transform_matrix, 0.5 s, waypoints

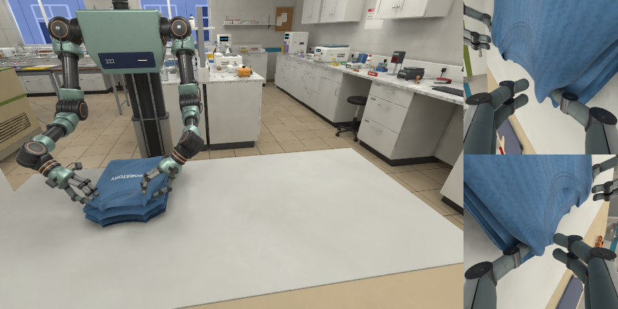R 561 -114 895, 28 69 -67, 25 62 74, 31, tips 0 -24 146, 12 24 147, -12 24 147. L 557 97 896, 28 -69 -67, -25 62 -74, 31, tips 0 24 145, 12 -24 147, -12 -24 146. Base. Camera 1254 300 1412, -87 12 -48, 14 99 -1
right matrix: -0.925 0.254 0.281 0.561 0.379 0.619 0.688 -0.114 0.001 0.743 -0.669 0.895; gripper: 0.031; thumb: 0.000 -0.024 0.146; index: 0.012 0.024 0.147; middle: -0.012 0.024 0.147
left matrix: -0.928 -0.251 0.276 0.557 -0.373 0.623 -0.688 0.097 0.000 -0.741 -0.671 0.896; gripper: 0.031; thumb: 0.000 0.024 0.145; index: 0.012 -0.024 0.147; middle: -0.012 -0.024 0.146
base: 0.000 0.000 0.000

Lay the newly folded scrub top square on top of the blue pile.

right matrix: -0.925 0.255 0.281 0.559 0.379 0.619 0.688 -0.117 0.001 0.743 -0.669 0.890; gripper: 0.015; thumb: 0.000 -0.017 0.145; index: 0.012 0.017 0.147; middle: -0.012 0.016 0.147
left matrix: -0.928 -0.251 0.276 0.555 -0.373 0.623 -0.688 0.101 0.000 -0.741 -0.672 0.892; gripper: 0.012; thumb: 0.000 0.014 0.144; index: 0.012 -0.015 0.146; middle: -0.012 -0.015 0.146
